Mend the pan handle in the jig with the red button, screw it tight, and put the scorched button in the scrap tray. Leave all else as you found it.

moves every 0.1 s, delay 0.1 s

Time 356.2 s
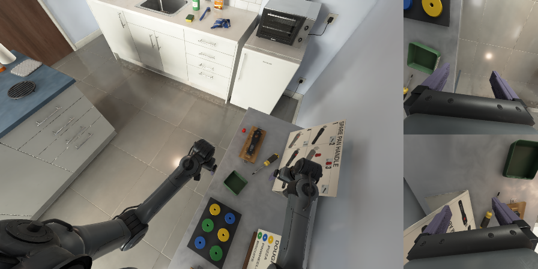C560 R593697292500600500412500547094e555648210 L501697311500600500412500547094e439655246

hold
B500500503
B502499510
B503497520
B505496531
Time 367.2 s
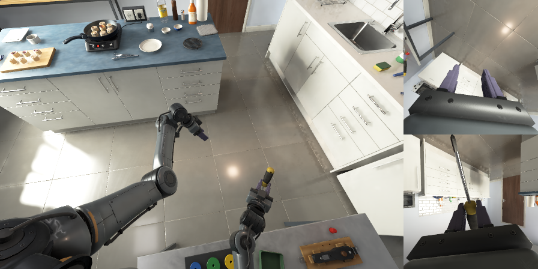C561 R572691295548538579412521543027e535653167 L504686352557582491468532589052e466630279

R464493559503478485500 L506475513502509491500
R464494558503478485500 L506477512501508492500
R464494557503478485500 L506479511501508492500e498483518
R464493558502478486500 L505479511501507493500e497484516
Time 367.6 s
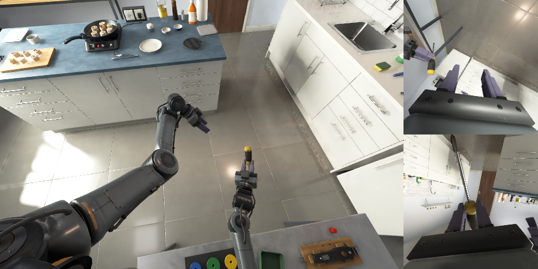C561 R555688320527525593410540515027e543653185 L507675358566574484485534593052e466622288

R463494558502478486500 L505482508501506494500e494487515
R463494557502478485500 L504485508501505495500
R466495551502480486500 L503489506501504496500
R472496544502483489500 L502491504500503497500
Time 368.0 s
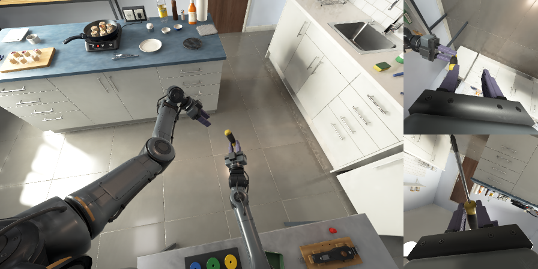C561 R537685348497517598423562486027e549645209 L509667362571567479497533594052e463616294

R480497531501487492500 L502494503500503498500e492494508
R487497520500492495500 L501496502500502498500e492496506
R494499509500496498500 Le496498503
R498500502500499499500
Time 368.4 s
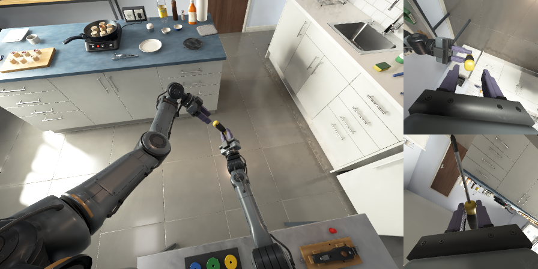C561 R531685357485517597431568477027e548637222 L510665362572565477501533594052e461615296

L500500500
hold
hold
hold
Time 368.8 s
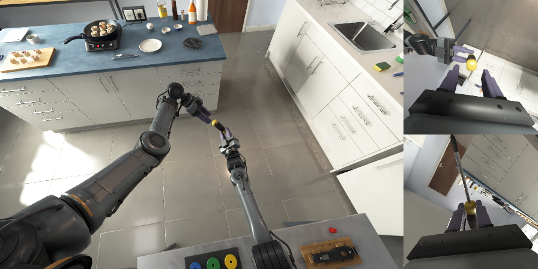C561 R531685357485517597431569477027e548638222 L510665363572565477501533594052e460615297

L507506499
L515513497501500501500
L520518494
L521519494
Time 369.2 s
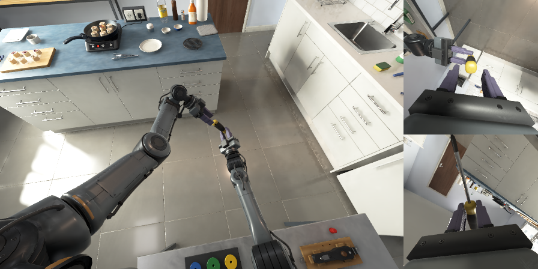C561 R531685357485517597431569477027e548638222 L515670361571566477500532595052e461617295

L521519494
L520519494
L518516494
L514513495
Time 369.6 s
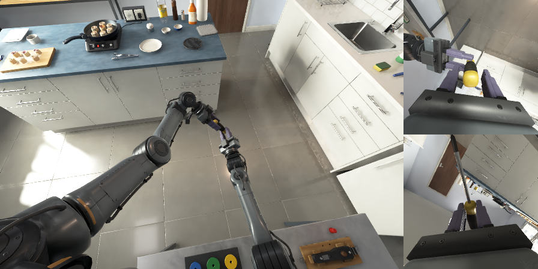C561 R531685357485517597431569477027e548638222 L524678359571566477501532595052e461618294

L508508497
hold
hold
L500499501500500500460
L500500501500500500460
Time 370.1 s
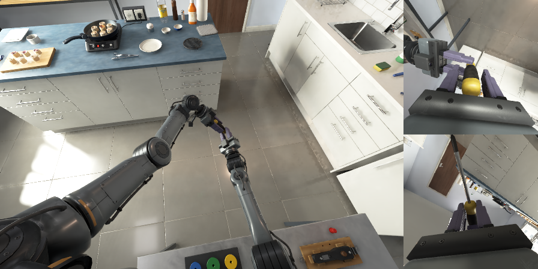C561 R531685357485517597431569477027e548638222 L526680358571566477500532595052e461619293

L500500501500500500460
L500500500
hold
L500500500500500500460
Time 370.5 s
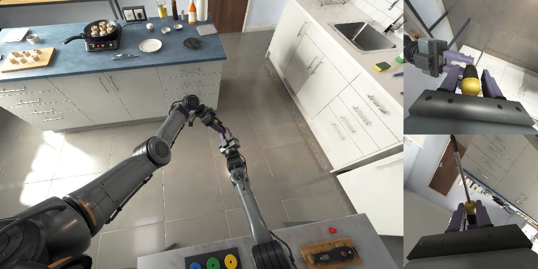C561 R531685357485517597431569477027e548638222 L526680358571566477501532595031e461618294

L500500500500500500469
hold
hold
hold
hold
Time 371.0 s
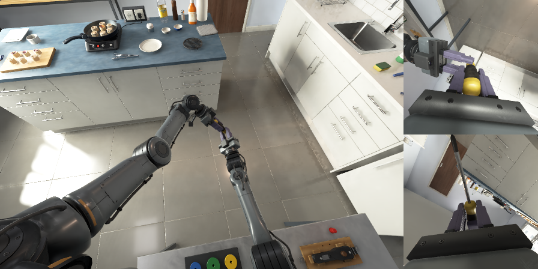C561 R531685357485517598431569478027e548638222 L526680358571566477500533594030e461618294

hold
R500500500499499501519
hold
hold
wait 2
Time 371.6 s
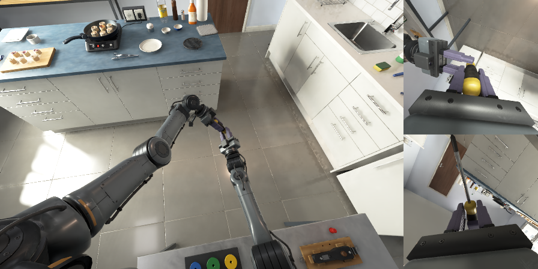C561 R531685357485517597431568477043e548638222 L526680358571566477500532595030e461618294

R500501500500500500500
hold
hold
hold
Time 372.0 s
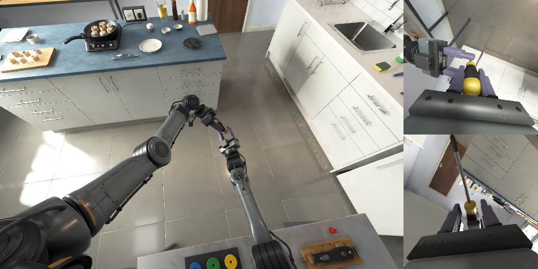C561 R531685357485517597431568477046e548637222 L526680358571566477501532595030e461618294

R502498490
R503496479
R505497468
R505495463499501501500 L499500500
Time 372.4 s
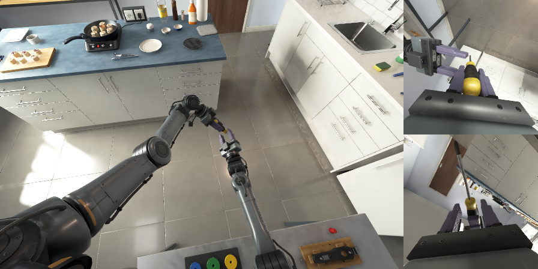C561 R532683347485517597430568477046e553643211 L526680358571566477501532595030e461618293

R505494457497506505500 L492501501501500504500
R505495452496510508500 L482504502503500508500
R504496446494515512500 L467509502505500514500
R505496442492518514500e481512442 L455512504506500519500
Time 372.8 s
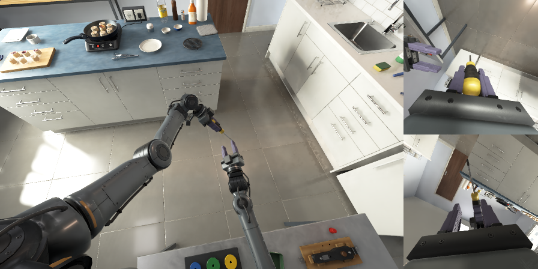C561 R534681328497523597421558483046e552652187 L518682359563575480497528596030e461622291

R504496439491520515500e477507443 L444514504507500523500
R505497439491520515500e472503447 L437514503508500525500
R503498443491518515500 L435513497507500523500
R503498450492516513500 L435512490506501520500
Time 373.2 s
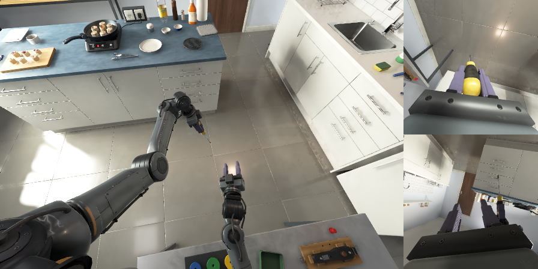C561 R536680301516538591407537501046e541653164 L492688359532594490489514598030e456631284

R503498464495513509500 L436511484505501516500
R502499478497508505500 L438510479504500513500
R501500490498504502500 L440509476503500510500
L441509474502500509500e493520467
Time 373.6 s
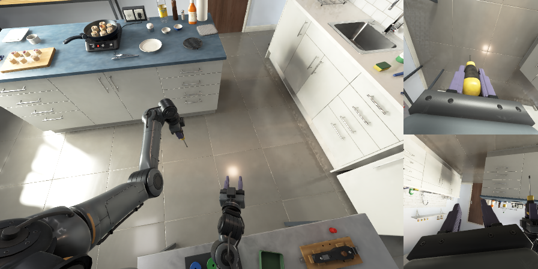C561 R537680290524546586405529511046e535652156 L461693349511599497488504599030e453640272

L443508474502500508500e490519468
L447508475502500507500
L460506481502500506500
L473503487501500504500e490508484
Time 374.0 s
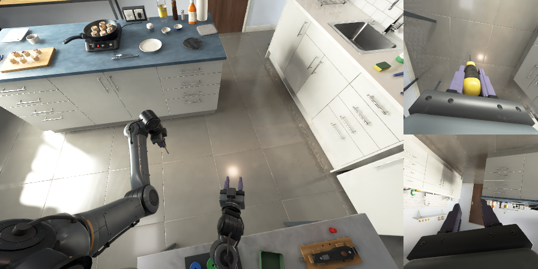C561 R537680290524546586405529511046e535652156 L441696339501600500487500599030e448647260

L487501494
hold
hold
hold
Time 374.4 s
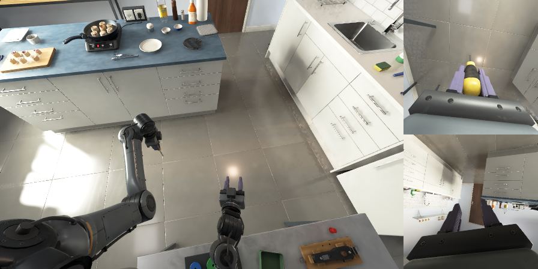C561 R537680290524546586405529511046e535652156 L439696338500600500487500599030e447648257

hold
R500498500 L500498500
R500492500e500492500 L500492500e499493500
R500484500e500483500 L500484500e498484500
R500478501e500478500 L500478501e499478500
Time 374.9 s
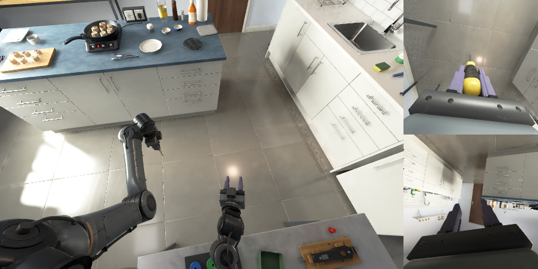C561 R536678291524546586405529511046e534651156 L438695339500600500487500599030e446647258

R500475500e500479500 L500474501e503478501
R500475500e500480500 L500474500e504478501
R500478500e500479500 L500477500e502479501
R500479500e500479500 L500480500e500479500
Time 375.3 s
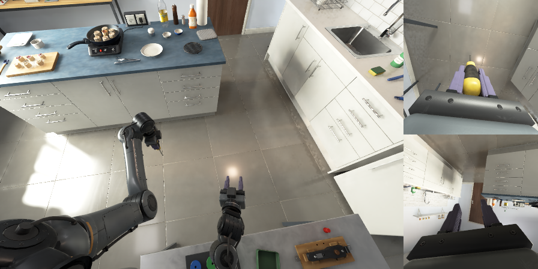C561 R538675293524546586405529511046e535650159 L440691342500600500488500599030e449646261

R500479500e500479500 L500480500e500479500
R500480500e500479500 L500480500e500479500
R500483500e500479500 L500482500e498480500
R500489500e501482500 L500488500e494483499
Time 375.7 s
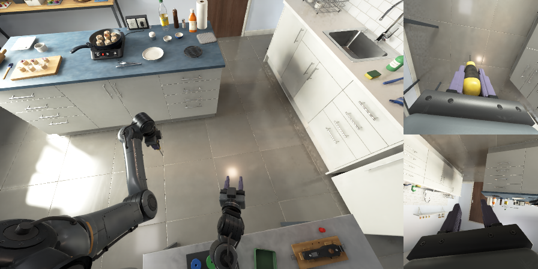C560 R535676297525546585405529512046e532649163 L438693346500600500488500599030e446645265

Re501491500
hold
hold
hold
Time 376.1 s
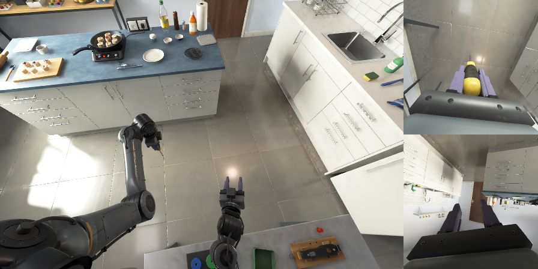C560 R536678297524546586405529511046e535650163 L438694345500600500487500599030e446646264

hold
L500499500 B500500499
B500500496
B500500490
B500500483
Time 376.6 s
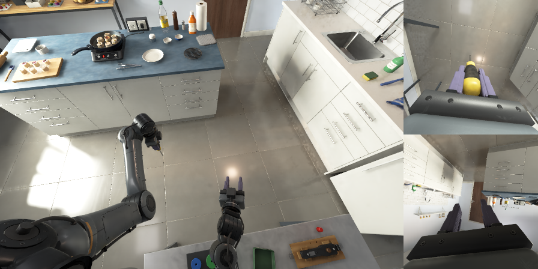C560 R537678296525546585405529512046e535650162 L440694345500600500488500599030e447646264

B500500477
B500499470
B500499464
B500499459
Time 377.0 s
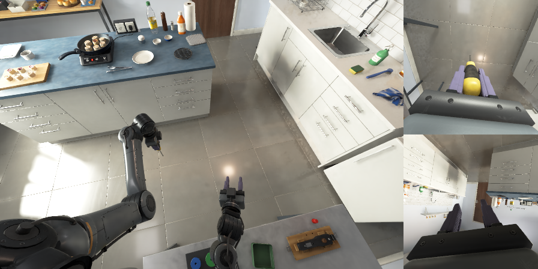C560 R542679292528546585406529515046e534651158 L446696345500600500491500600030e450648263

B500499454
B500499448
B500499443
B500499438
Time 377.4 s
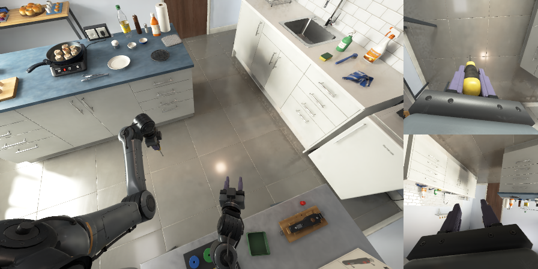C560 R540676293528546585406529515046e531648157 L444692345500600500491500600030e449644264

B500499434
B500499430
B500499427
B499499424
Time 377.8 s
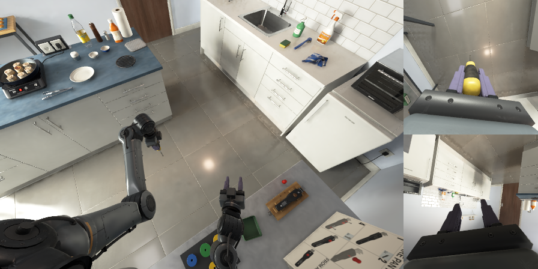C560 R549681293531546583406529519046e535653159 L456697349500600500496500600030e456649268

B499499421
B500499419
B500498418
B500498417
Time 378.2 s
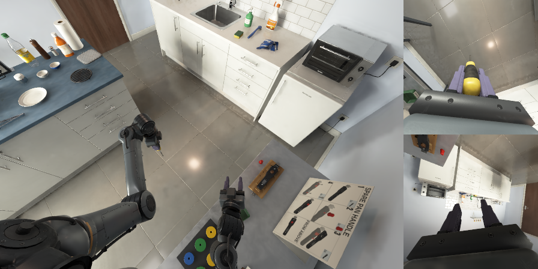C560 R544678294532546583406529520046e529650160 L451694352500600500497500600030e451646270

B500499416
B500499416
B500499417
B500498417
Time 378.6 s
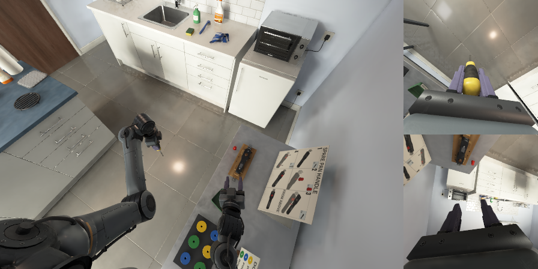C561 R542682294529546584406529517046e530654158 L447698348500600500494500600030e452651268

B500498418
B500499420
B500499423
B500499426
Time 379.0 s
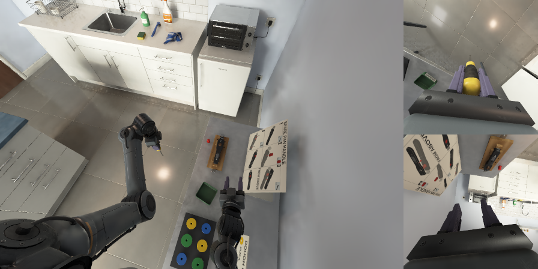C560 R546680294529546584406529517046e535652159 L451696348500600500493500600030e455648268

B500499429
B500499433
B500499437
B500499441
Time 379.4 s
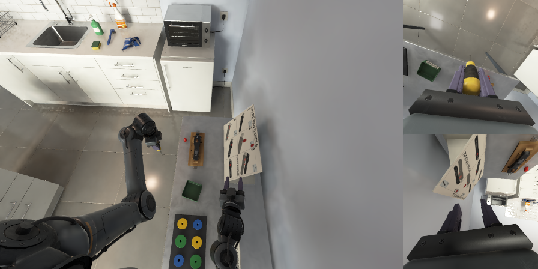C560 R540681293529546584406529516046e530653157 L445697347500600500493500600030e450649266

B500499446
B500499452
B500499457
B500499462
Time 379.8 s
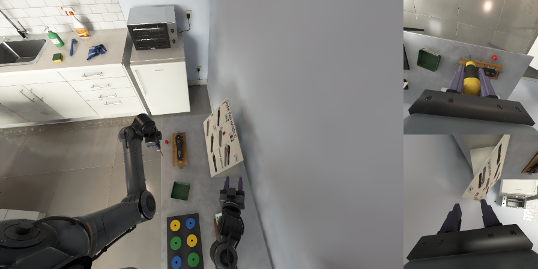C560 R539674294528546585406529515046e530646159 L443691346500600500491500600030e448643265

B500499468
B500500475
B500500481
B500500487
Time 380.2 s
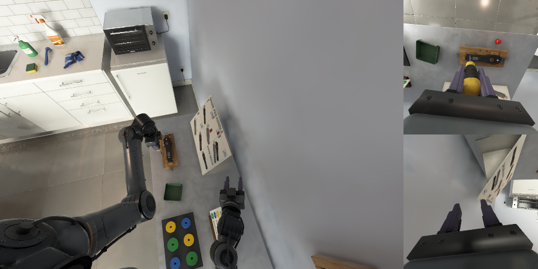C560 R535680295525546585405529512046e531652161 L438696345500600500489500599030e445648264

B500500493
hold
hold
hold
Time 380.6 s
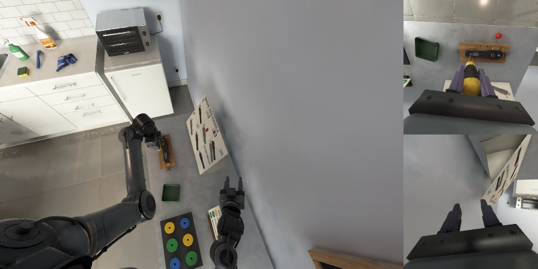C560 R535678300524546586405529511046e533650166 L437694349500600500487500599030e444647268

hold
L501501499501512501500
L503504499502525501500
L504510500501535501500e490502498
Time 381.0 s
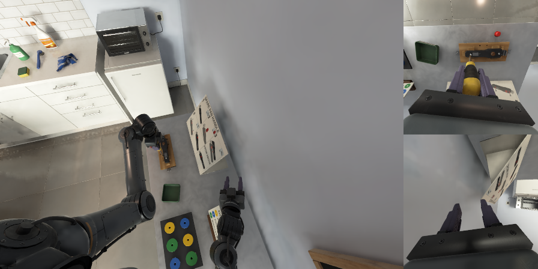C560 R535678300524546586405529511046e533650166 L438695348500600502506498600030e444647267

L504515502500543500500e483503499
L504517503500546500500e482502501
L504515503501545499500e483501503
L502511502501538499500e488500503
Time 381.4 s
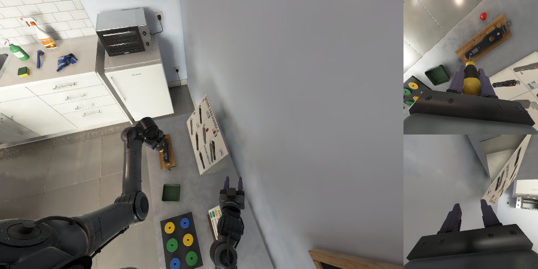C560 R535678300524546586405529511046e533650166 L440703350501600502572498570030e437647268

L501506501500529500500e493500502
L501502501500517500500
L501500500
hold
